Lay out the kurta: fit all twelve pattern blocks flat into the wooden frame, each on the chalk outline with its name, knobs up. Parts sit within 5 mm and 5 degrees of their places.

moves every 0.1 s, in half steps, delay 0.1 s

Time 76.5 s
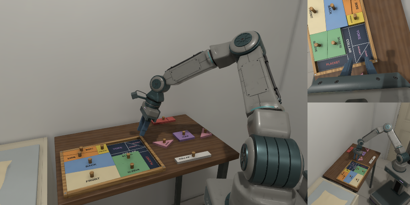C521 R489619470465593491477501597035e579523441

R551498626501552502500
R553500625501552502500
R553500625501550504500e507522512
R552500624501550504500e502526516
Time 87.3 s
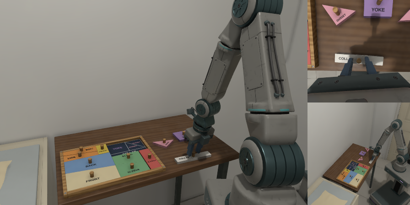C521 R543632447489598519587500549035e565493406

hold
hold
hold
R500500500500500500464
hold
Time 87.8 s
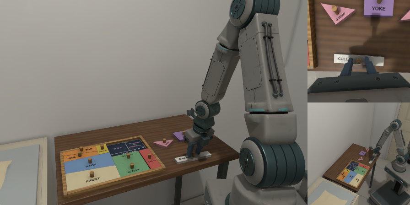C521 R543632447490598519587500549035e564493407

hold
hold
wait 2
R500486500
R500470500
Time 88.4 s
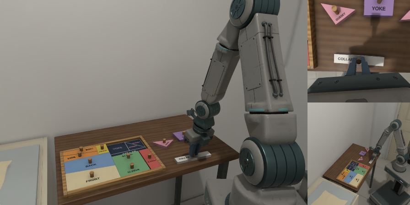C521 R543633447490598519587500549013e564493407

R494450500
R481440501
R452446504
R426460508498498501500
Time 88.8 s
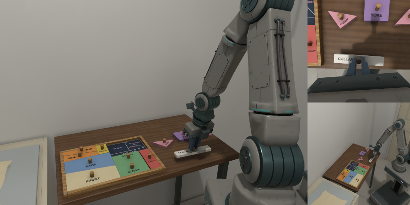C521 R541622447490598519587500549013e568488396

R399478511498496501500
R387492513500496500500
R378500513
R378500513501496502500
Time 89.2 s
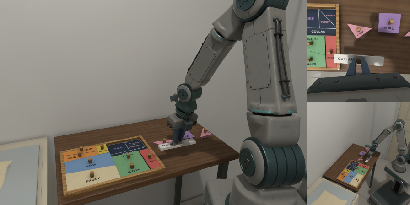C521 R520618449490598518586500551013e557490399

R378500513501496502500e444524531
R380500514e443528530
R382500513500498500500e440530527
R388500511e441532524
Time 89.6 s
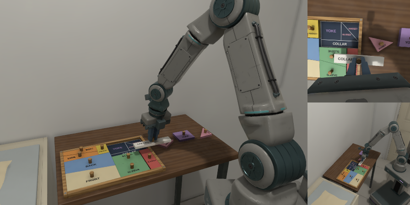C521 R498618452489598518585500552013e548494404

R409508509500498500500
R432518508
R463528504501498502500
R486532502
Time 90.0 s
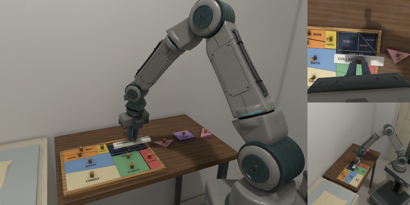C521 R477621454489598518585499553013e535502409

R500530500
R500524500
hold
R500504500
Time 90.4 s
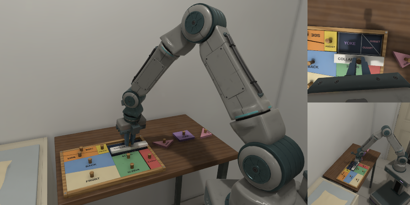C521 R477627454489598518584500554013e533504411

hold
hold
hold
R500504500
R500508500
